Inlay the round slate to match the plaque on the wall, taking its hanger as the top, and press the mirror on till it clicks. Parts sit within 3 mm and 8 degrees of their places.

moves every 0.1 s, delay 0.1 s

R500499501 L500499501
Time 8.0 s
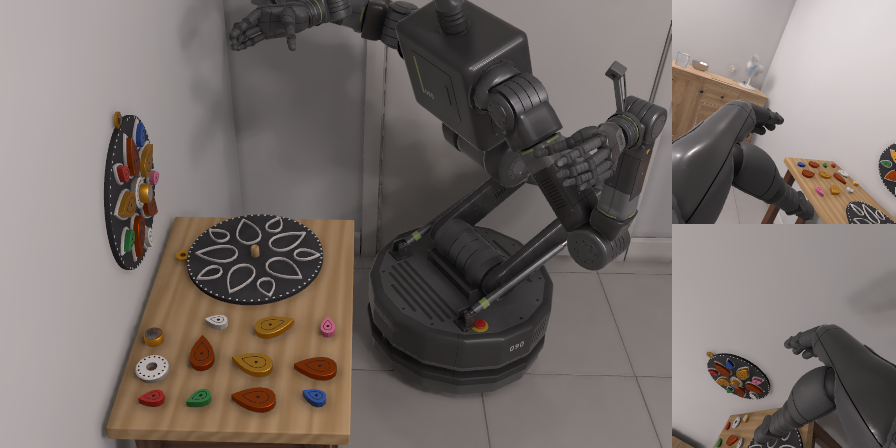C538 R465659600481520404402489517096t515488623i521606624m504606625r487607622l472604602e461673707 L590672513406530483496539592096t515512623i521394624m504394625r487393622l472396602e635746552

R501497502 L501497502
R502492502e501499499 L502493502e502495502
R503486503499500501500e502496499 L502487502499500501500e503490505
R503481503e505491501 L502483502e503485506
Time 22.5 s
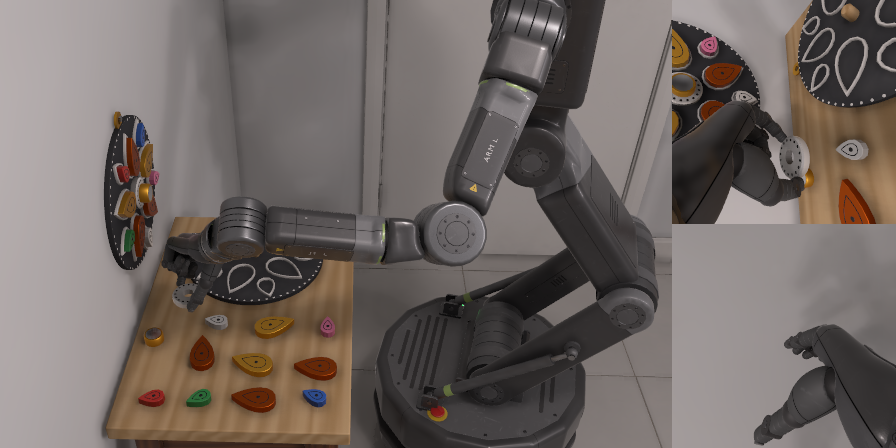C538 R462597621420519444441489580096t515488623i521606624m504606625r487607622l472604602e549623690 L441715481460590481541499409031t515485624i515422625m507456566r490458559l479459553e543678470

L528501554500516499500
L527503553500515499500
L527506554501516500500
L526508551501515500500t499493499
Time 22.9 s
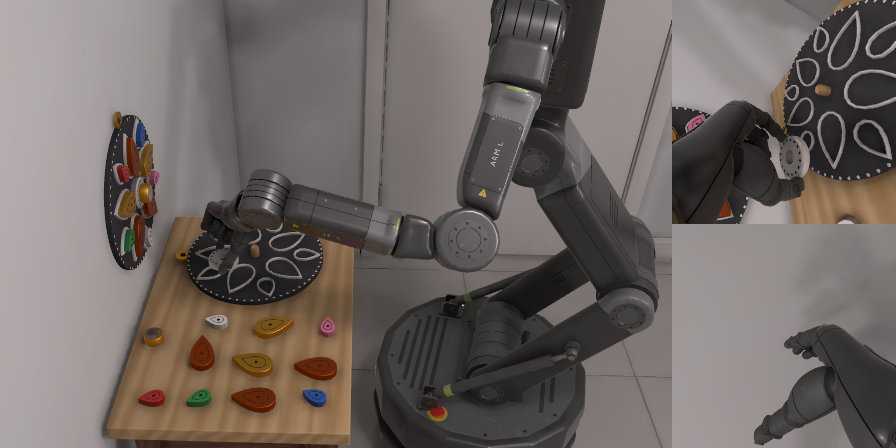C538 R462597621420520444441489580096t515488623i521606624m504606625r487607622l472604602e549623690 L453715505457590491518499402031t515485624i515422625m507456566r490458559l479459553e549682472

L522513542500512500500
L515516529500509500500
L509511516
hold
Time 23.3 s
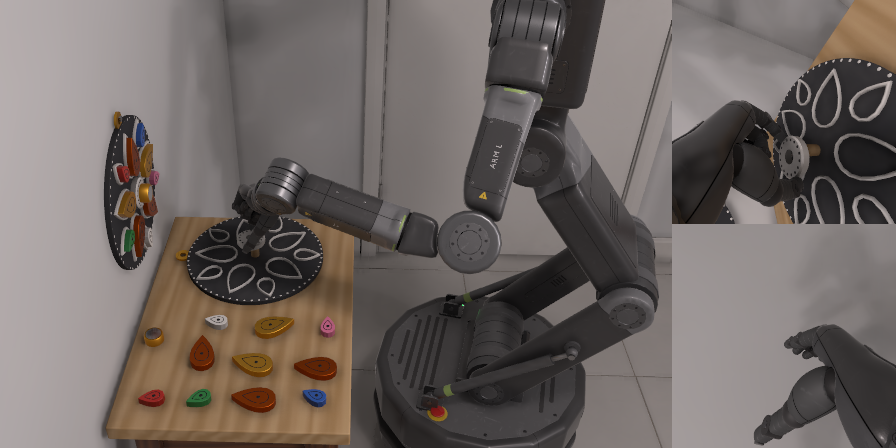C538 R462597621420519444441489580096t515488623i521606624m504606625r487607622l472604602e549623690 L462721523456590500500499400031t514485624i515422626m507456566r490458559l479459553e552686476

hold
L500499500
hold
hold
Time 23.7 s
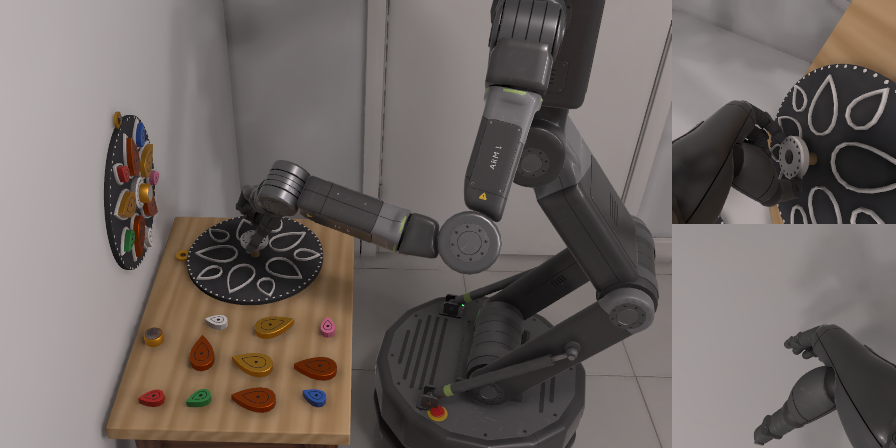C538 R462597621420519444441489580096t515488623i521606624m504606625r487607622l472604602e549623690 L462722524456590500499500400031t514485624i515422626m507456566r490458559l479459553e552686476

L500501498
L500503496
L501506497e502503504
L501507500
L501509501
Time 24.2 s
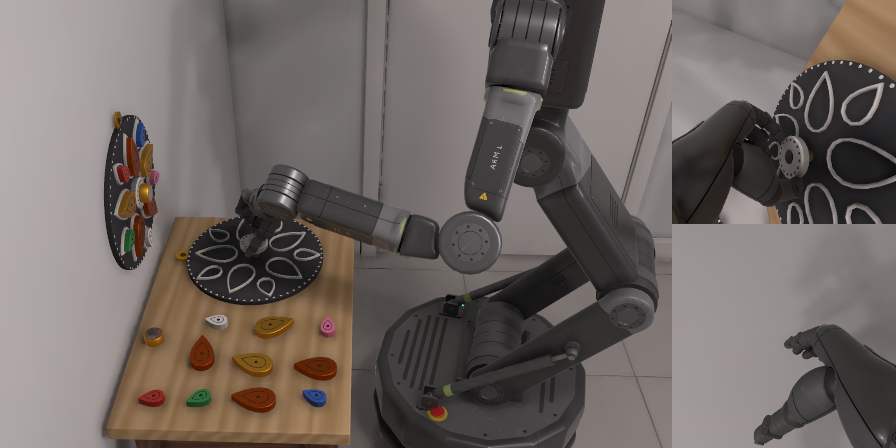C538 R462597621420519444441489580096t515488623i521606624m504606625r487607622l472604602e549623690 L462724523456590501499500400031t514485624i515422626m507456566r490458559l479459553e553686477

L500509500
L500507500
L501505501
hold
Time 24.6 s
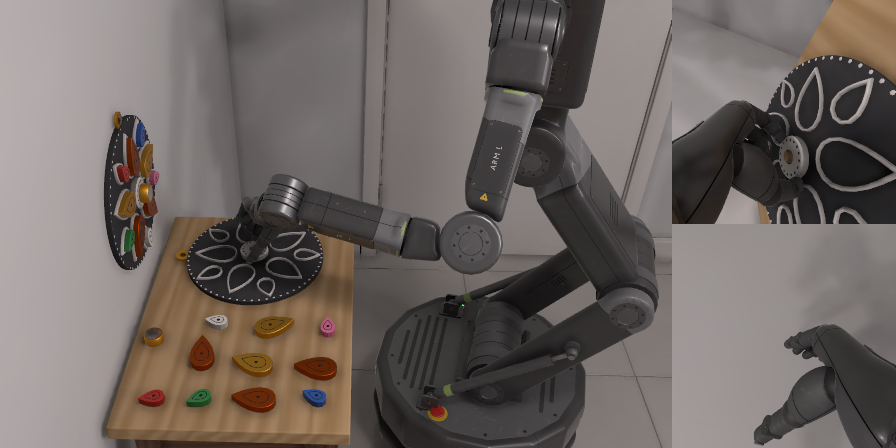C538 R462597621420519444441489580096t515488623i521606624m504606625r487607622l472604602e549623690 L462728523456590501499500400031t513485624i515422626m507456566r490458559l479459553e553687478

Lt502494500
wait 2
L500502500t502497500i500503500
L500503500t500499500i500499500
Lt500501500
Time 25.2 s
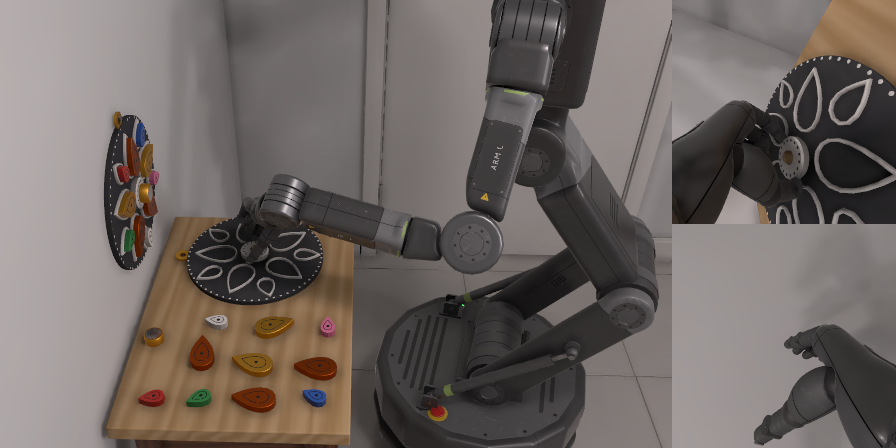C538 R463596621420519444441489580096t515488623i521606624m504606625r487607622l472604602e549623690 L462728523456590500499499400031t512485624i515423626m507456566r490458559l479459553e553688478

L500502500t500502500i500498500
L500499501t500502500i500497500
L500495501t500503500i500495500
L500484501t501504500i500491500m500500503r500500502l500500502
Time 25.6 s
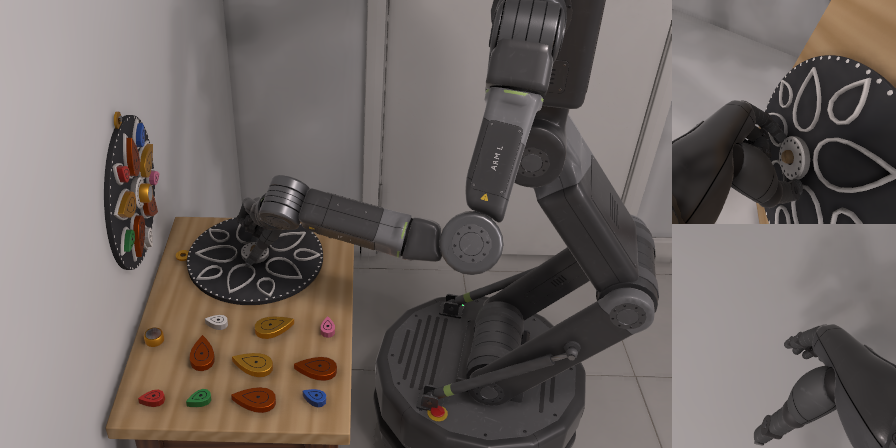C538 R462597621420519444441489580096t515488623i521606624m504606625r487607622l472604602e549623690 L463728523456590500499500400033t512488624i515422625m507456566r490458559l479459553e553688478

L500474498t502503500i500491500m500500505r500500503l500500503
L502473486500502500500t503502500i500496500m499500506r500499504l501502505
L504478471500504500500i499500500m499500505r500500502l501502503
L506486454500505499500i500502500r500500502l500501503
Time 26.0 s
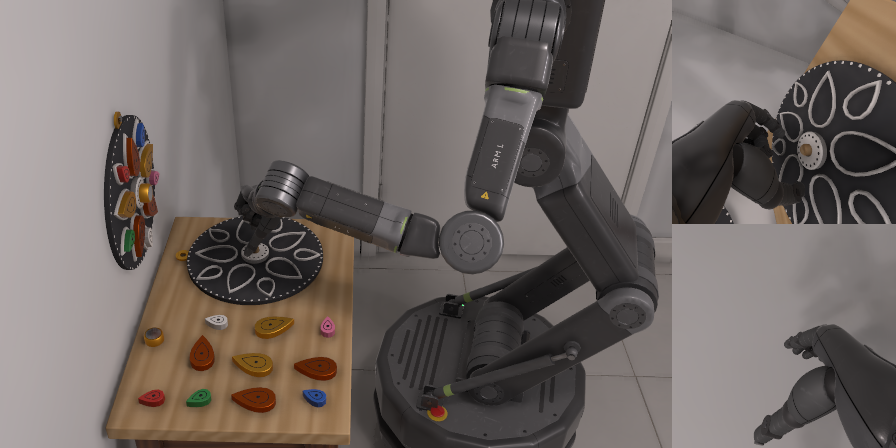C538 R462597621420519444441489580096t515488623i521606624m504606625r487607622l472604602e549623690 L463719519456590501497500400041t514491624i515414625m506456572r490458562l479460557e552685474

L507491443500506499500e507483478
L508493439500507499500r500500502l500500501e506483480
L508496439500507499500r500501501
L507499438499507499500r500501501
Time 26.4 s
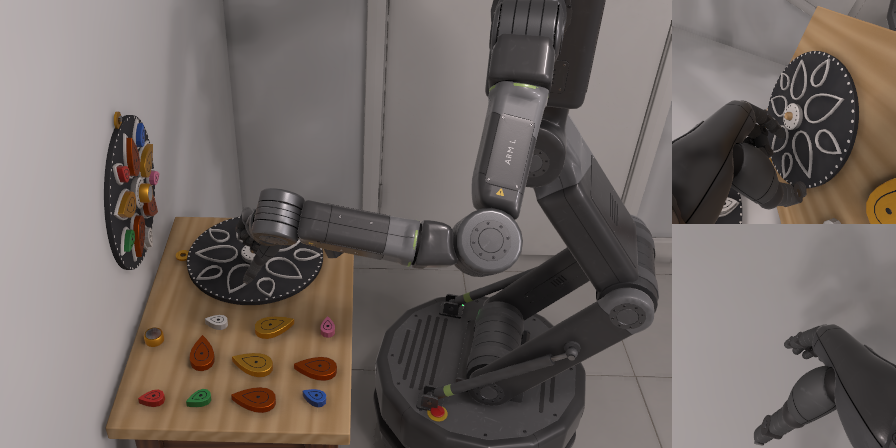C538 R462596621420519444441489580096t515488623i521606624m504606625r487607622l472604602e549623690 L466715495457590506487500401040t515491624i515415625m506456574r490458564l478461559e555677465

L507501438499507499500r500501501
L507505438499507500500
L507509441499507500500r500501501
L506515452499506499500
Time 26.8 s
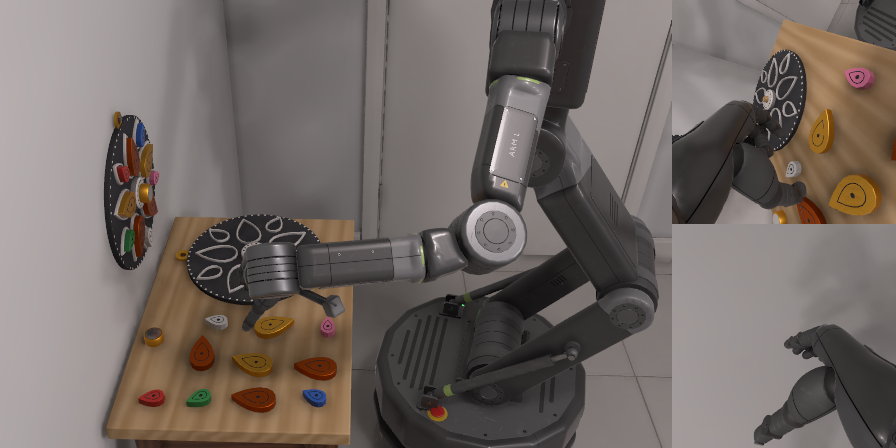C538 R462596621420519444441489580096t515488623i521606624m504606625r487607622l472604602e549623690 L469717467458590510477500403040t515491624i515415625m506456574r490459565l478461559e554670458

L504519466499504499500
L502513483
hold
L501500501
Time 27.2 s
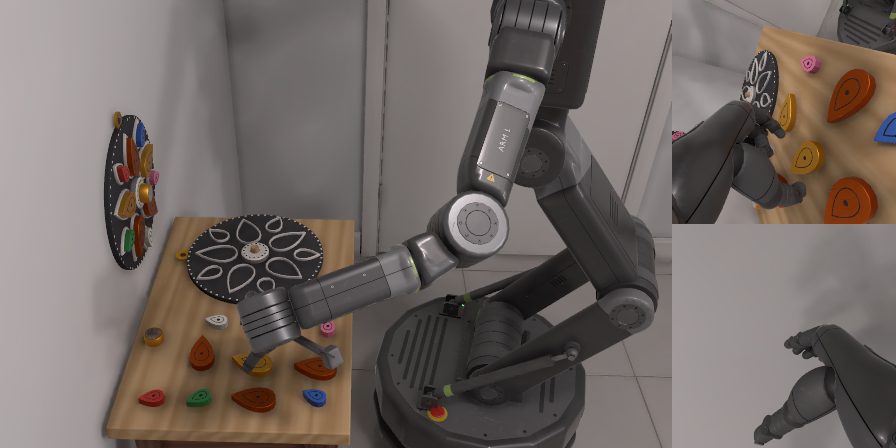C538 R462597621420520444441489580096t515488623i521606624m504606625r487607622l472604602e549623691 L470723455460591512472501404040t515491624i515415625m506456574r490460566l478461559e547666458

L501499501
L501501501t500497501i500503500
L501508501t500494501i500505500
L501516501t500495500i500505500
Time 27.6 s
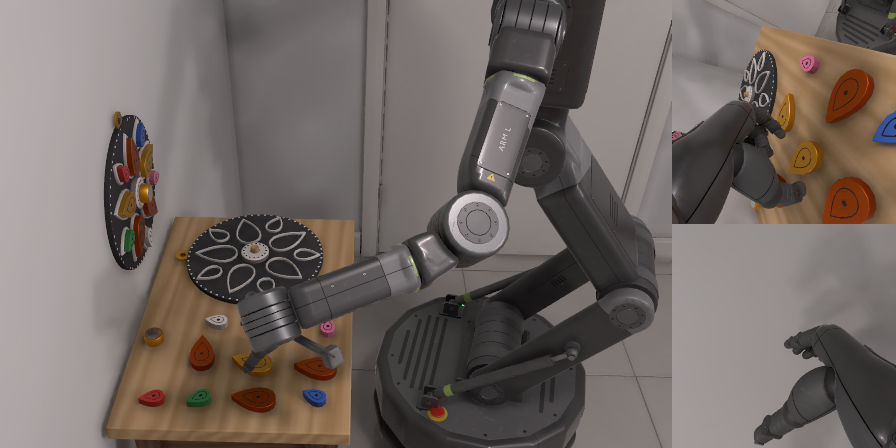C538 R463596621420519444441489580096t515488623i521606624m504606625r487607622l472604602e549623691 L470724455460591512472500404038t515490624i515417625m506456574r490460566l478461559e547666458

L500515501500501500500i500505500
L500511501t500498500i500505500
L501506501t500497500i500505500
Lt500496500i500505500
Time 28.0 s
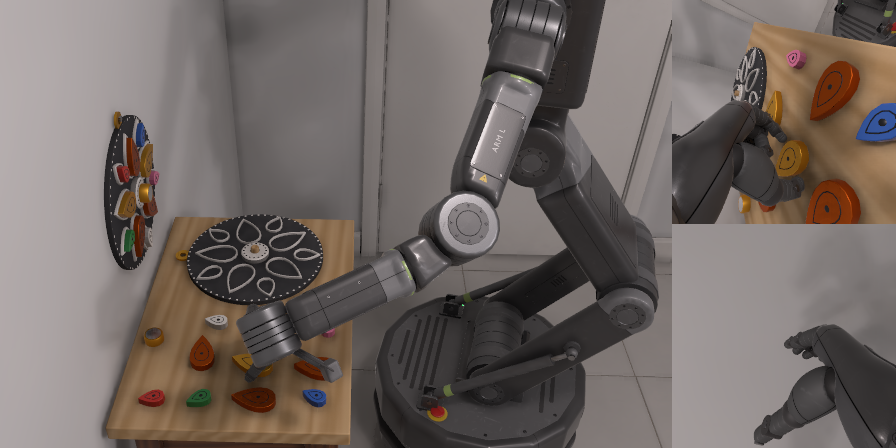C538 R462597621420520444441489580096t515488623i521606624m504606625r487607622l472604602e549623690 L470731455460591512471500404031t515485624i515423625m506456574r490460566l478461559e544667460

Lt500496500i499505500
L501499500t500496500i499505500
Lt500496500i500505500
Lt500496500i500506500
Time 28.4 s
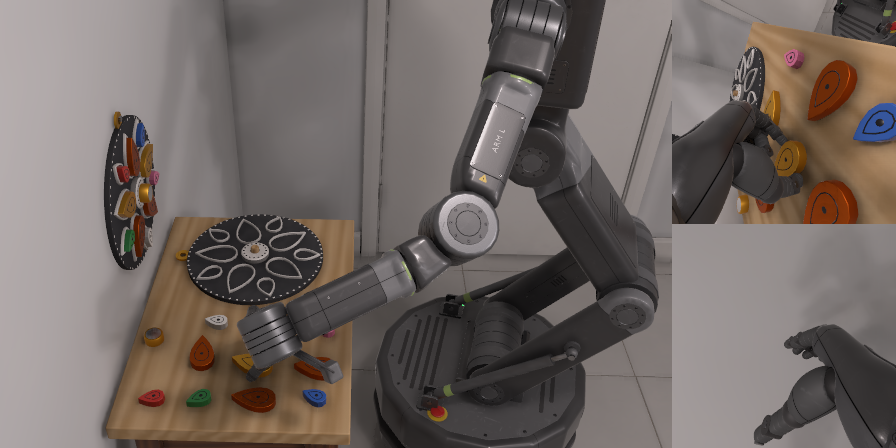C538 R462596621420519444441489580096t515488623i521606624m504606625r487607622l472604602e549623690 L470731455460591512471500404024t515481624i515428626m506457574r490460566l478461559e544668461

Lt500498499i500503499
L501498501t501492499i501508498m500500499r500500499l501500499
L501495501t501487498i502513497m500500497r500500497l501500497
L500491501t501485497i502514496
L500483501t501485497i502515497m500500497r500500497
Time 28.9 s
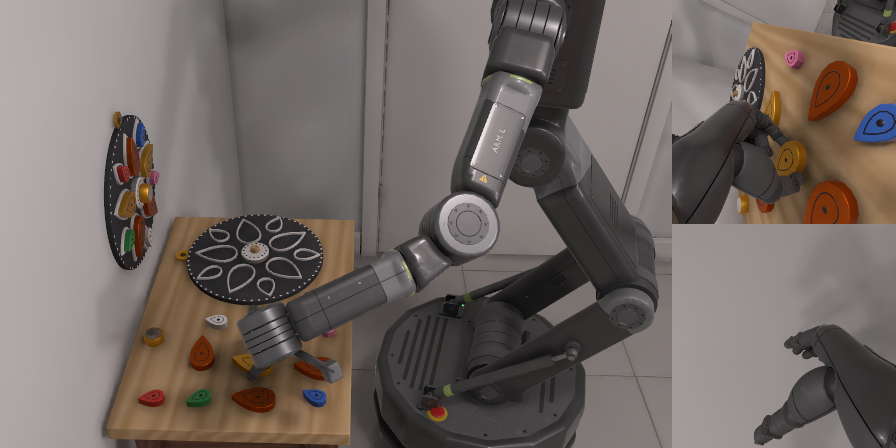C538 R462597621420520444441489580096t515488623i521606624m504606625r487607622l472604602e549623690 L471730455460591512471500404022t515480624i515430625m506456573r490460565l479461558e544668460

L500475503500498500500t501485497m500500497r500500497l501500498
L497472516500488500500m500500497l501500498
L494473531500477500500m500500497r500500497l500500498
L492481545500467500500m500500497r500500497l500500498
